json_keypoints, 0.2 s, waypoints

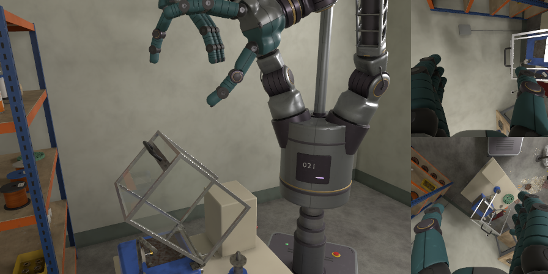R 616 -406 1517, 0 0 -100, 0 100 0, 202, tips 0 -119 232, 37 116 235, 0 116 235, -37 116 235. L 846 -257 1526, 47 -79 -41, -21 35 -91, 202, tips 0 120 232, 37 -117 235, 0 -117 235, -37 -117 235. Camera 1572 83 1561, -87 -39 -30, -39 92 -3
{"right": {"points": [616.1, -406.3, 1637.1, 615.9, -516.9, 1516.8, 615.8, -295.2, 1517.3], "thumb": [0.0, -119.0, 232.1], "index": [36.8, 116.3, 234.7], "middle": [0.0, 116.3, 234.7], "ring": [-36.8, 116.3, 234.7]}, "left": {"points": [790.0, -162.8, 1574.2, 823.0, -218.6, 1424.3, 868.8, -295.9, 1627.0], "thumb": [0.0, 119.8, 232.0], "index": [36.8, -116.8, 234.5], "middle": [0.0, -116.8, 234.5], "ring": [-36.8, -116.8, 234.5]}}

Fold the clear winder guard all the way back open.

{"done": true}
